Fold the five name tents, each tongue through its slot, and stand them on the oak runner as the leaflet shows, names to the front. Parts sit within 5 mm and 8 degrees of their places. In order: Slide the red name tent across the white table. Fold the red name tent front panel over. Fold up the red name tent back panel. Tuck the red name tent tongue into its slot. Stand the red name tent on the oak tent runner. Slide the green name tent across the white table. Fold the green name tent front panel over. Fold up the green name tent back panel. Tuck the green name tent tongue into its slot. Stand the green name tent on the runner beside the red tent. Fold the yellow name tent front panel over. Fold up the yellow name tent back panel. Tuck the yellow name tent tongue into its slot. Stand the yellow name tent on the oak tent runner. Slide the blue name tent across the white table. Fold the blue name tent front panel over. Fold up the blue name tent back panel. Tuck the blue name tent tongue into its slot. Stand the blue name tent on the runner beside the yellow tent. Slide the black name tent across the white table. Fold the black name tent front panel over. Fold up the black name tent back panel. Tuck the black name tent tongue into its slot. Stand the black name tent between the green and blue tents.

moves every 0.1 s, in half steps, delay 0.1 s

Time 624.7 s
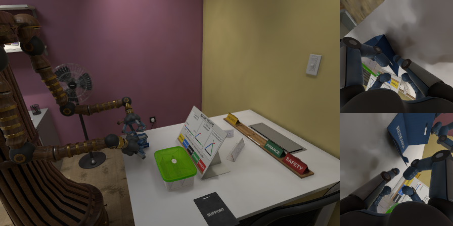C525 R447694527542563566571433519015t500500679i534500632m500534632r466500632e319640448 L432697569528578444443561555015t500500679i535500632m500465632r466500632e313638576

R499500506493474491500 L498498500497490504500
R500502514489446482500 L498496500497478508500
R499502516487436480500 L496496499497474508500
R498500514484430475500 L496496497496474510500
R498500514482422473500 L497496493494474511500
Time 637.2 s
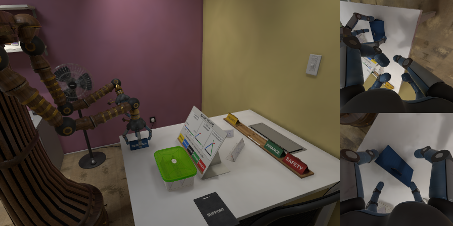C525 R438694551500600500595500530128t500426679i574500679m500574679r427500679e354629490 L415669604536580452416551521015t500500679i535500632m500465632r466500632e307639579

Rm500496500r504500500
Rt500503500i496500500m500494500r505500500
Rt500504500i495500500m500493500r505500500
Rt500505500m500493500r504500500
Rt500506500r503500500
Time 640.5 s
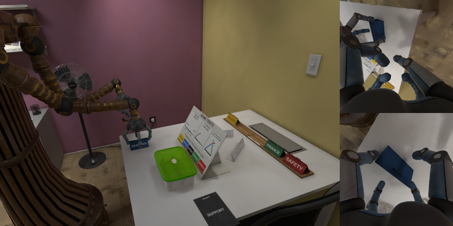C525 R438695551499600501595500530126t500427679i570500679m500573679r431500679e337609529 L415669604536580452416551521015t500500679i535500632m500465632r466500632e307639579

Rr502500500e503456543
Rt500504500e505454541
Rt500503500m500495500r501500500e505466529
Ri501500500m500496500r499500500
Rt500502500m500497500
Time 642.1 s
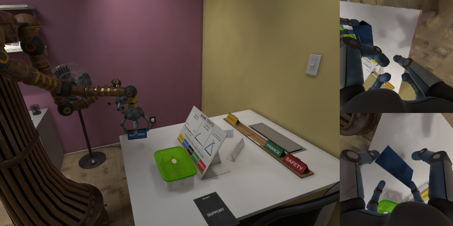C525 R437669549501600501600499501125t500427679i568500679m500572679r433500679e332590547 L415669604536580452416551521015t500500679i535500632m500465632r466500632e307639579

R469474423498554502500i502500500
R461490410498554502500m500497500r498500500
R460498402500556502500r499500500
R458498401500556502500t500503500i499500500m500495500r501500500
R458500401498554502500t500504500i497500500m500494500r503500500e493488507
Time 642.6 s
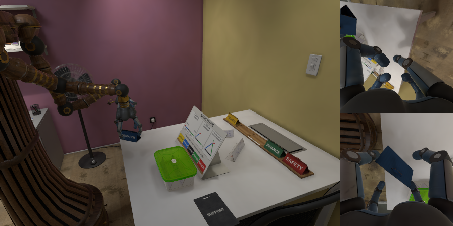C525 R428664526501600501587500450126t500427679i570500679m500573679r431500679e325587549 L415669604536580452416551521015t500500679i535500632m500465632r466500632e307639579

R458500401498554502500t500505499m500493499
R456500401498556502500m500494499
R457500399500554502500t500503500i501500500m500495500r499500500
R459500399500554502500m500496500
R458500401498554502500t500502500i502500500m500497500r498500500
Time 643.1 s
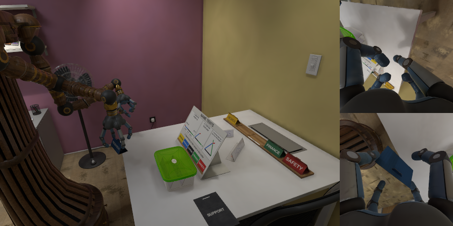C525 R416664499501600501549501413125t500427679i568500679m500572679r433500679e326584551 L415669604536580452416551521015t500500679i535500632m500465632r466500632e307638579

R458500401498554502500i502500500r498500500
R458500401500554502500t500502500i502500500m500497500
R467500423500542502500
R484500465
R495500493498504502500t500503500i499500500m500496500r501500500
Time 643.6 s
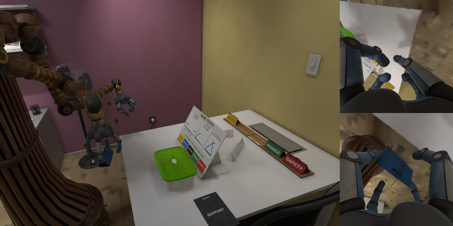C525 R405665476500600501506501400126t500427679i570500679m500572679r431500679e335582551 L415669604536580452416551521015t500500679i535500632m500465632r466500632e307638579

Rt500504500i498500500m500494500r502500500
R500498500
Rm500495500 B501502500
Rt500503500i501500500m500496500r499500500 B504506501
Rt500502500m500497500 B508513502
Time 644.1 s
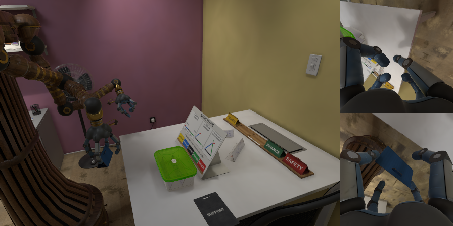C525 R405665477500600500506500400125t500427679i569500679m500572679r433500679e335582552 L415669605536580452416551521015t500500679i535500632m500465632r466500632e308638580

B512521504
Ri501500500r498500500 B516528505
Ri501500500m500497500 B520535506
Rr499500500 B523540506
Rt500503500i499500500m500496500r501500500 B526545507
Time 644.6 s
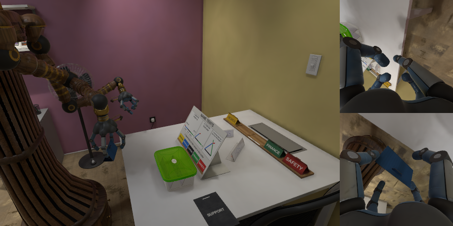C525 R411665495500600500508501400126t500427679i570500679m500572679r431500679e339582571 L418669624537580453416551519015t500500679i535500632m500465632r466500632e311638599

Rt500504500i498500500m500494499r503500500 B528549508
B530553509
B532556510
Rt500503500i501500500m500496500r499500500 B534559510
Rm500497500 B534560510
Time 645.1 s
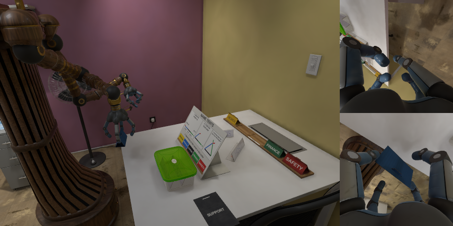C525 R419665532500600500511500401125t500427679i568500679m500572679r433500679e345582607 L422669660539580454415551516015t500500679i535500632m500465632r466500632e317638633

Rt500502500i502500500r498500500 B534560510
Rm500497500r498500500 L499498498 B534559510
Rm500498500 B533557509
Rm500497500 B532555509
Rt500503500i499500500m500495500r501500500 B530553509
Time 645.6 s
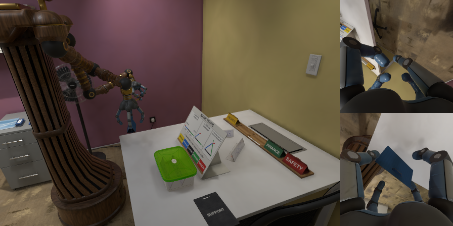C525 R428665574500600500515500401126t500427679i570500679m500572679r431500679e351582645 L426669702541580455415551513015t500500679i535500632m500465632r466500632e322638671

Rt500504500i498500500m500494500r502500500 B527549508
Rr503500500 B525543507
Rr502500500 B522538507
Rt500503499i501500500m500496500r499500500 B519533506
Rm500497500 B515526504
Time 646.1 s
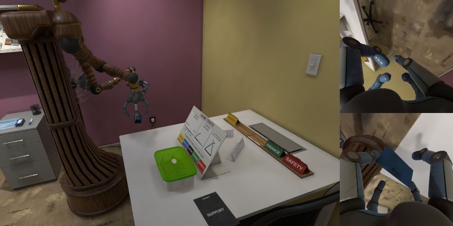C525 R433665605500600500517500402125t500428679i569500679m500572679r433500679e354582673 L428669734542580456414551511015t500500679i535500632m500465632r466500632e324638697

Rt500502500r498500500 B511519503
Ri502500500m500497500r498500500 B507512502
hold
Rt500502500 B504502501
Rt500503500i498500500m500495500r501500500 B510503502
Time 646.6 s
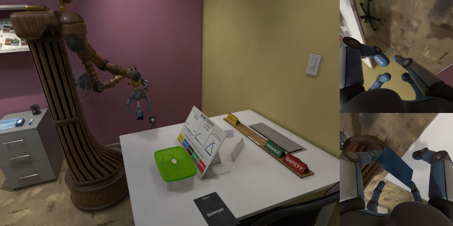C525 R435665615500600500518500402126t500427679i570500679m500572679r431500679e356582680 L428669743542580457414551510015t500500679i535500632m500465632r466500632e325638705

Rt500504500i497500500m500494500r503500500 B518506502
Rt500505500i496500500 B525508503
Rt500504500i499500500 B532511505
Rt500503500i501500500m500496500r499500500 B538513506
Rt500502500i502500500 B543514506
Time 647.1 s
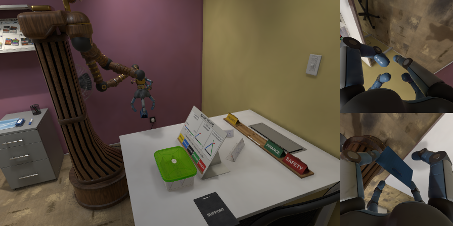C525 R446665626500600500520500402125t500428679i568500679m500572679r433500679e367582691 L437669754543580458414551509015t500500679i535500632m500465632r466500632e336638715

Ri502500500m500497499r498500500 B546515506
Ri502500500r498500500 B548516507
Rt500501500m500497500 B550516507
B550516507
B549517507
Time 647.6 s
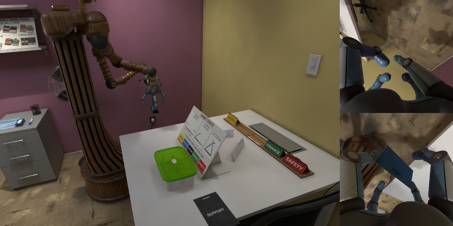C525 R467665647500600500522500402126t500427679i570500679m500573679r431500678e387582711 L455669775544580459414551506015t500500679i535500632m500465632r466500632e355638734

Rt500503499i499500500m500495500r501500500 B546516507
Rt500504499i497500500m500494499r503500500 B543514506
B539513505
Ri499500500m500495500r501500500 B533511505
Rt500503500i501500500m500497500r499500500 B527509504
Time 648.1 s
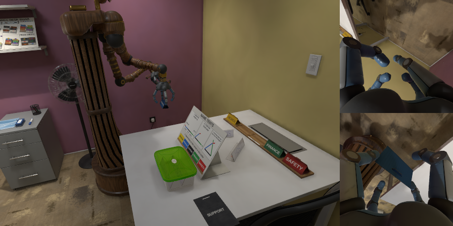C525 R486665667499600500524500403124t500428679i568500679m500572679r433500679e403582728 L471669795545580460414551504015t500500679i535500632m500465632r466500632e371638751

Rt500502500i502500500r498500500 B520506503
Rm500497500 B512504502
Ri502500500r498500500 B505502501
Rt500502500m500498500 B505499500
B512496501
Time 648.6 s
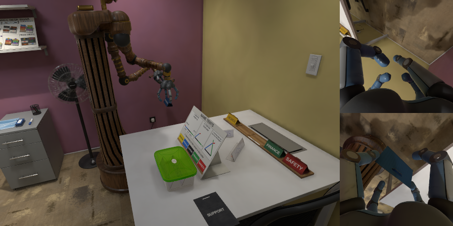C525 R491665674500600500525500403125t500427679i570500679m500572679r431500678e408582733 L476669802545580460414551504015t500500679i535500632m500465632r466500632e376638755

Rt500501500i501500500r499500500 B521494503
Rt500502500 B529491505
Ri499500500m500497500r500500501 B536489505
Rt500503500m500495500r502500500 B542488506
Rt500504500i498500500 B546487507
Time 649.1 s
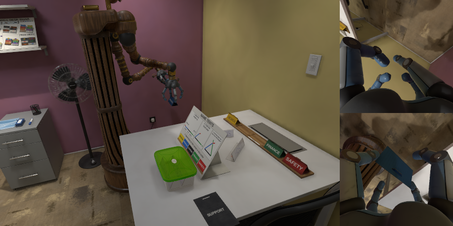C525 R507665678500600500527500404126t500427679i570500679m500572679r431500679e425582737 L490669806546580461414551502015t500500679i535500632m500465632r466500632e392638759

B547486507
Rt500503500m500496500 B548486507
Rt500502500i501500500r499500500 B548487507
Rm500497500 B545487507
B541488506
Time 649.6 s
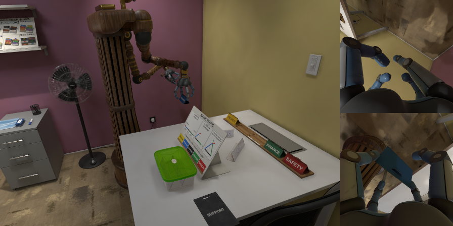C525 R534665687499600500529500404125t500428679i569500679m500572679r432500678e450582743 L513669814547580462414551500015t500500679i535500632m500465632r466500632e417638764

Rt500502500i501500500r499500500 B536490505
Ri501500500 B529492504
Rm500498500r499500500 B521494504
Ri501500500 B513496502
Rm500497500
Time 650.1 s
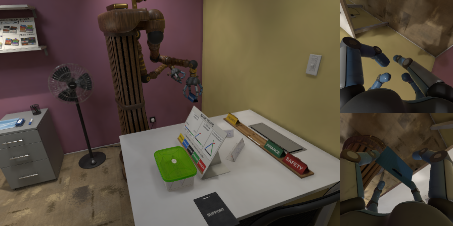C525 R551665693499600500531500405125t500427679i570500679m500573679r431500678e463582747 L528669820547580463414550499015t500500679i535500632m500465632r466500632e430638767

Ri499500500
Rt500503500m500496500r501500500
Rm500495500
hold
Rt500502500m500496500
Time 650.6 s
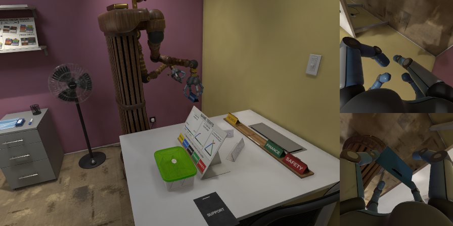C525 R551664693500600500531500405125t500428679i570500679m500572679r432500678e464582747 L528669819548580463414551499015t500500679i535500632m500465632r466500632e430638767

Rm500497500r499500500
Ri501500500
Rt500502500
hold
R507500490
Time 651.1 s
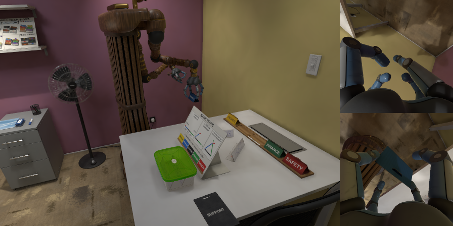C525 R551665693500600500531500405125t500427679i570500679m500572679r431500678e464582747 L528669819548580463414551499015t500500679i535500632m500465632r466500632e431638767

R536500466t500503500i499500500m500496500r501500500
R562502436m500495500
R573502417502500501500
R571502412m500496500
R570500409
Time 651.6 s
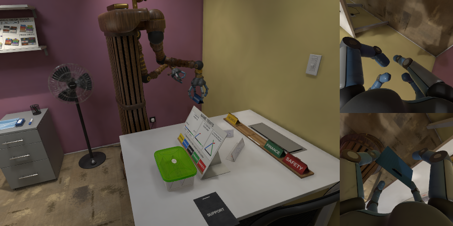C525 R565665679499600500531501405125t500427679i570500679m500572679r432500678e487591741 L528669819547580463414551499015t500500679i535500632m500465632r466500632e431638767

R570498411t500502500i501500500m500497500
R570500411r499500500
R570502409m500498500
R572500410m500497500
R571500412i499500500r501500500
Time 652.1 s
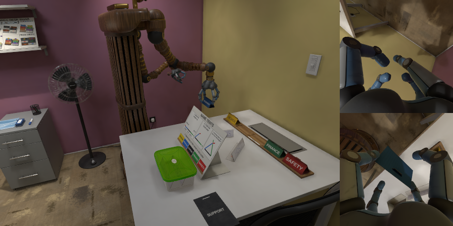C525 R584665654498600501531501405125t500427679i570500679m500572679r431500678e516599726 L528669819548580463414551499015t500500679i535500632m500465632r466500632e430638767

R570500411t500503499m500495499
R570500411i498500500
R570500411t500503500i499500500
R571500412m500497500e583490430
R571498412t500502500i501500500r499500500e581482429
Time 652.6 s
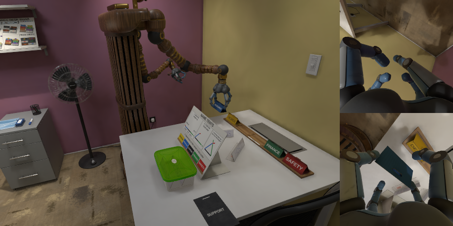C525 R604666628498600501531502405125t500427679i569500679m500572679r432500679e541600705 L528669819548580463414551499015t500500679i535500632m500465632r466500632e430638767

R573498413m500498500e576480425
R573498413i502500500e571478423
R574498415e568474419
R576500416r499500500e563470415
R574506422
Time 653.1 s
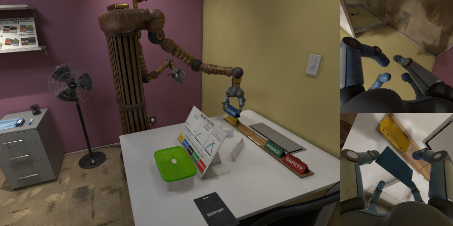C525 R624666604498600502531502405125t500427679i570500679m500572679r431500678e562593681 L528669819547580463414551499015t500500679i535500632m500465632r466500632e430638767

R561528434
R547544451i499500500m500496500r501500500
R524530476t500503500
hold
hold
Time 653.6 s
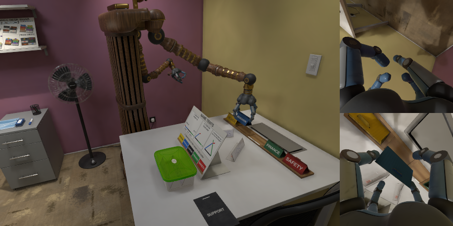C525 R636674589498600502531502405125t500427679i570500679m500572679r431500678e567590665 L528669819547580463414551499015t500500679i535500632m500465632r466500632e430638767

Rt500502500m500497500
R501498503499500497500r499500500
Ri501500500
R509514504503500493500m500498500
R523542508507500485500
